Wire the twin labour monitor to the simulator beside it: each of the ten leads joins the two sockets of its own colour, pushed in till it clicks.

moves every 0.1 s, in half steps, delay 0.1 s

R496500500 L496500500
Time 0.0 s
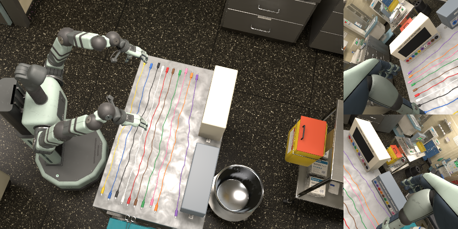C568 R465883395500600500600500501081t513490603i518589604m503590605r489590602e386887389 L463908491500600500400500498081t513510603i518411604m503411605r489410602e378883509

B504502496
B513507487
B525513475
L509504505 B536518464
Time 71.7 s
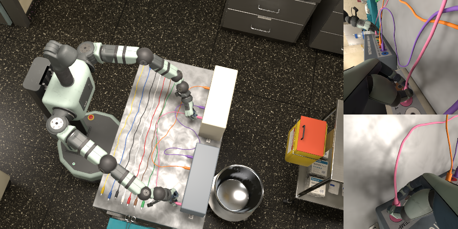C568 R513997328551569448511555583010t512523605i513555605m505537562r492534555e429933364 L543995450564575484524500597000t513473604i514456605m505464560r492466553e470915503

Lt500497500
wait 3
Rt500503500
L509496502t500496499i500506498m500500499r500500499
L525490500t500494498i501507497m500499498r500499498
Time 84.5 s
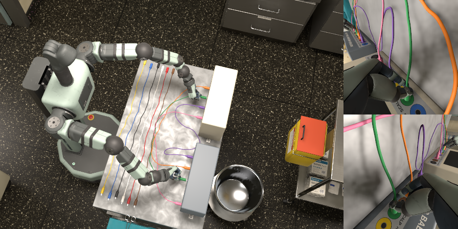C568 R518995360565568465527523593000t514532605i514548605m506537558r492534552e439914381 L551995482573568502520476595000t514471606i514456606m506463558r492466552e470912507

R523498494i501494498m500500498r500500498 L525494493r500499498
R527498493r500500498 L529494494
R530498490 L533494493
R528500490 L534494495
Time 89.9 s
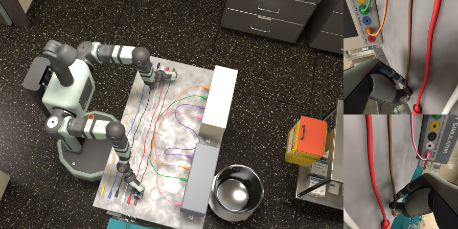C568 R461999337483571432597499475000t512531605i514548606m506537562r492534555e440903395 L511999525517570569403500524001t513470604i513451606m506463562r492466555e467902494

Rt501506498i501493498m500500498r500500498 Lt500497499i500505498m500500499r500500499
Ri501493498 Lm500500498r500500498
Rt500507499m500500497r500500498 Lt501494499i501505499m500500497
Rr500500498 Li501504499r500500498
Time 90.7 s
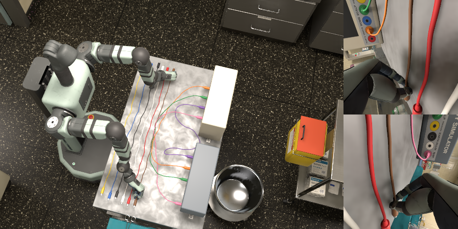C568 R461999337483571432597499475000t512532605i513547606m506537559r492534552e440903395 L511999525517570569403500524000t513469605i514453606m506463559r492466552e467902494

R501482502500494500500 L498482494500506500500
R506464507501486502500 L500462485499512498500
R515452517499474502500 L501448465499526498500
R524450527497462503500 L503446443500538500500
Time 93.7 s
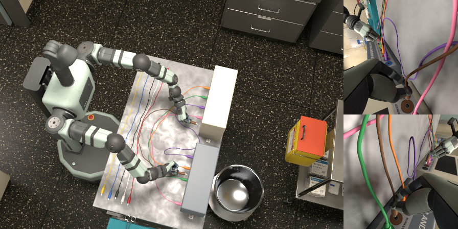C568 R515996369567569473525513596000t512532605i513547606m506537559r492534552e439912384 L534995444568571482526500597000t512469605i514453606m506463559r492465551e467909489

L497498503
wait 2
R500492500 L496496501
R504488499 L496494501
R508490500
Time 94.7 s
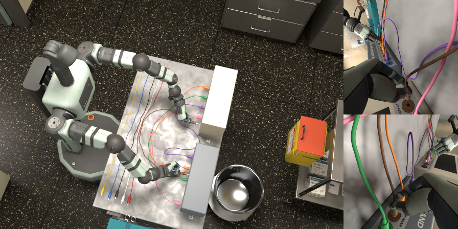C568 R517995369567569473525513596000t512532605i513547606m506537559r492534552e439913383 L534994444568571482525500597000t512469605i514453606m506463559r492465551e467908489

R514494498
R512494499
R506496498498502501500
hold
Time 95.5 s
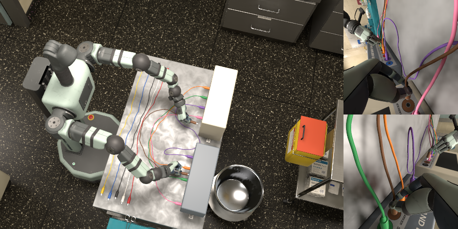C568 R519994368566570472526514596000t514531605i513547606m506537559r492534552e439915382 L534994444568571482526500597000t512469605i514453606m506463559r492465551e467909489

L512498507
L515496508
L513496509
L511496503
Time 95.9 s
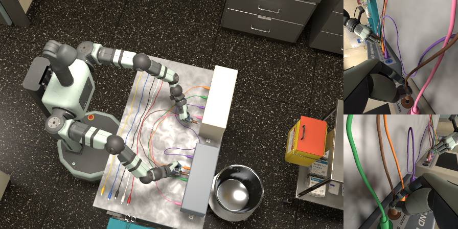C568 R519995368566570472526514596000t514531605i513547606m506537559r492534552e439915382 L536994445568571482526500597000t512469605i514453606m506463559r492465551e467910491

L508500498
L507500496
L507500496
L505502497499496496500
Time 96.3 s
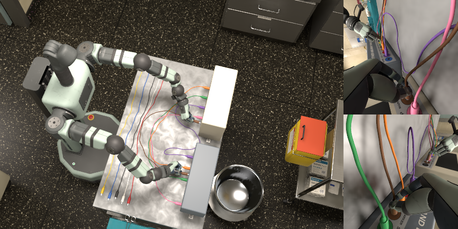C568 R519995368566570472526514596000t514531605i513547606m506537559r492534552e439915382 L538994445568571482526500597000t512469605i514453606m506463559r492465551e468912491

L505502495500494494500
L506502492500492492500
L506500492498492492500
L507500496
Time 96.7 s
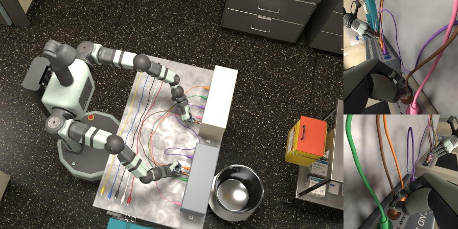C568 R519994368566570472526514596000t514531606i513547606m506537559r492534552e439915382 L539994444571569484522500598000t513470605i514453606m506463559r492465551e468912490

hold
L506498500
hold
Rt499508497i501492497m500500499 Lt500494498i500505499m500500499
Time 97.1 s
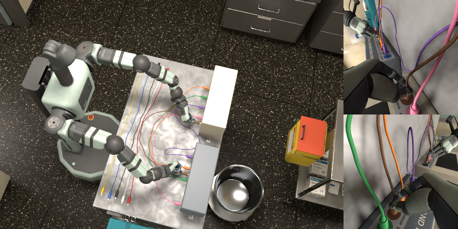C568 R519994368566570472526514596000t514531605i513547606m506537559r492534552e439915382 L539995443572568485520500598000t514470605i514453606m506463559r492465551e467912489

R504502501t500509497i502491497m500500498r500501499 L512496499t500493497i500506498m500500498r500500499
R507502502i502490497r500501498 L516496498
R516500500m500500498 L520498497499498498500m500500498r500500498
R526498495 L522498498
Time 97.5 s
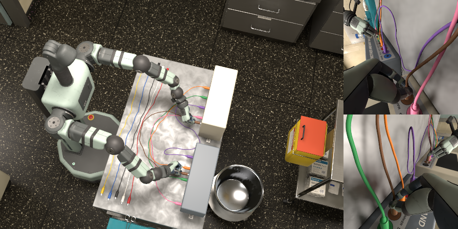C568 R520995368566570472526514596000t514532605i514546606m506537557r492535551e439916382 L540995443572568485521500598000t514470604i514454605m506463557r492465551e467913489

R527498493r500500499 L527498499t500492498i500504499m500500498
R527498491499500498500 L531498500
R529500492 L535498499t499492498i501506498
R528502490 L539498500
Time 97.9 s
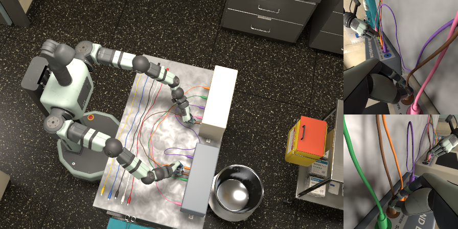C568 R522994368566571473525513596000t516531605i515546606m506537556r492535549e438920380 L541994442572568485520500598000t515471605i514454605m506463555r492465549e468916490

R528502490 L534500501
hold
hold
R519502493 L519502503
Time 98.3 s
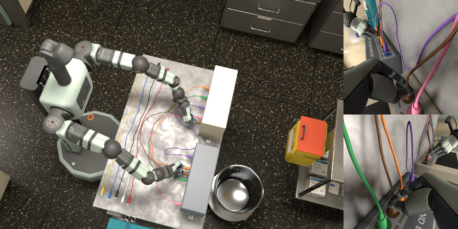C568 R522994368565571474525513596000t517531605i515546606m506537556r492535549e438923378 L541994442571568484521501598000t516471605i515455605m506463555r492465549e468918490

R511502495t497508498i500493498m500500499 L509504504t498494499i500504499
R507502496t499503499i500498499m500500499 L503506503t500498500i500502500
R501498498t501500500i500501500m500500501 L497502505t500501500i500501500
R490484501499502498500t500499500m500500501 L486488508t501501500i500500499
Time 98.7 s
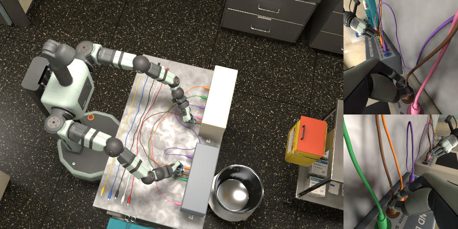C568 R522994368566570473525513596000t516530606i515546606m506537555r492535549e439919380 L541995442572567485520501598000t514471605i514454606m506463555r492465549e468915490

R471468502499506498500i500502500 L469472517500494500500t501502500i500500499
R451458503501520496500t500499500i500502500 L450458530500482500500t501502500
R431456506501534496500t499497499i499506500m500500501r500500501 L433454545500468500500t500504500i500498500
R418460502501544496500t498495499i499509500m500500503r500499503 L424458564501458502500t499504499i499493500m500501503r500501503e465408493
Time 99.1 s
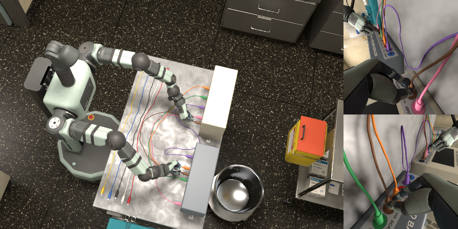C568 R516989368564569467535512593000t517529606i515544606m506537556r492535549e440907386 L535989447574567492511501599002t515472605i514453605m506463555r492465549e465903488

R411472493503550497500t497494499i498510499m500500504r500499504 L426470578501452502500t498503499m500500504r500501504e463420502
R411484485503554497500t497496500m500500504r500499504 L431482589501448502500t498501500r500501505
R411490478503554497500t498499500m500500503r500500503e479446530 L438490593501446502500m499499503
R412494474503554497500r500500502e477450515 L444494598501446502500t499500500r500500502
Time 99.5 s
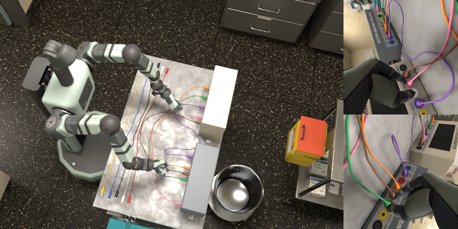C568 R500983366553568450562509578008t514524605i514553605m506537560r492534553e436890398 L522983462572568514480501598008t514476604i513447605m506463558r492466553e457885487

R412498472503554497500e481462513 L446498600499446502500m500500502
R413502468503554497500t499500500r500500501e483472507 L449504603499446502500m500500502r500500501
R416506465503554497500e487480497 L458506605501446502500
R419514460503554497500e498498499 L465510607501446502500
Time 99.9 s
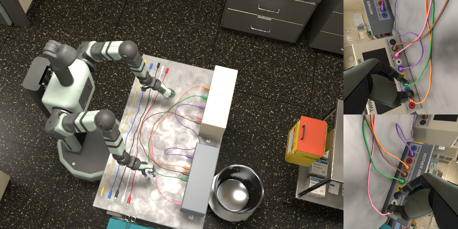C568 R481982359532569435587506548009t513524605i513555605m506537562r492534555e432881400 L510983484560569540444502583008t513475604i513446605m505463561r492466555e453879488

R422518457501554496500e510514508 L469516608501446502500m500500501
R425522452501554496500e521530509 L475524608501446502500
R431524450501554496500 L481528607501446502500
R441530450501552496500 L489530596501450502500
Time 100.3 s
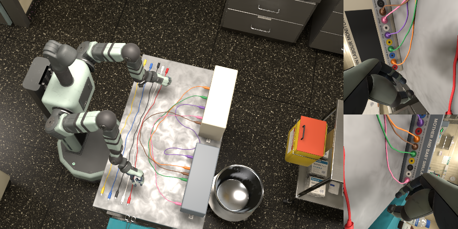C568 R462987349504570429600502507009t513524605i513555605m506537562r492534555e433883400 L502987509537570561415500552008t513476604i513446605m505463562r492466556e456883488

R453534450501546496500 L495532582500458500500
R468534457501536496500 L502528562500470500500
R479530468501524498500 L503522543500480500500
R489516482 L502512522
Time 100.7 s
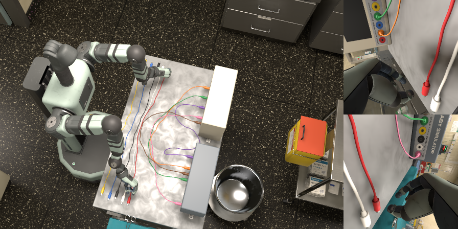C568 R453994340485571431598499478009t513524605i513555605m506537562r492534555e437892398 L502994525519571568404500527008t513476604i513446605m505463562r492466556e462891491

R494504493500504500500
R498498501 L496498501500500500500
hold
R499500502 L498502499
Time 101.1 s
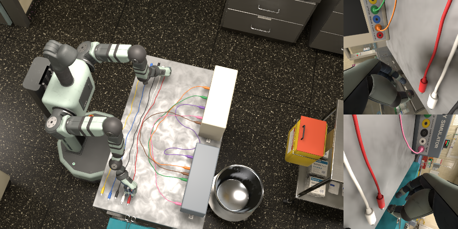C568 R452996338483571432597499475009t513524605i513555605m506537562r492534555e438895397 L502995527518571569403500525008t513476604i513446605m505463562r492466556e463893492

R499512502500496500500 L495514495500504500500
R497526505498494501500 L490526492500508500500
R497532503 L490534492500508500500
R499532502500498500500 L495536495500508500500
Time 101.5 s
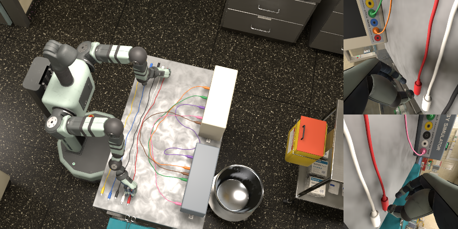C568 R452999339484571431597500477009t513524605i513555605m506537562r492534555e439898397 L501998526520571568404500528008t513476604i513446605m505463562r492466556e464896491

R499524502500498500500 L495530497
R498516501 L496518499
R496508501 L496508501
L498502501
